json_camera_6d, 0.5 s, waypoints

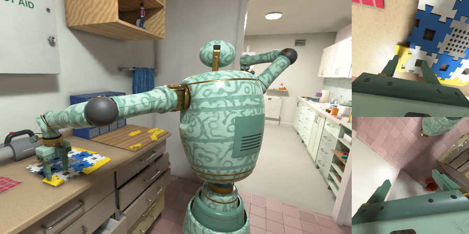R 476 -184 1331, -4 97 24, -86 9 -50, 110. L -479 221 748, -4 97 25, 38 -22 90, 60. Base. Camera 445, 4 -97 -24
{"right": {"position": [0.476, -0.184, 1.331], "rotation": [0.508, 0.224, -0.832, -0.860, 0.088, -0.502], "gripper": 0.110}, "left": {"position": [-0.479, 0.221, 0.748], "rotation": [-0.925, -0.127, 0.358, 0.379, -0.219, 0.899], "gripper": 0.060}, "base": [0.000, 0.000, 0.000]}

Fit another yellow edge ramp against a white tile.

{"right": {"position": [0.476, -0.184, 1.331], "rotation": [0.508, 0.224, -0.831, -0.860, 0.087, -0.502], "gripper": 0.110}, "left": {"position": [-0.465, 0.230, 0.766], "rotation": [-0.926, -0.116, 0.360, 0.374, -0.144, 0.916], "gripper": 0.060}, "base": [0.000, 0.000, 0.000]}
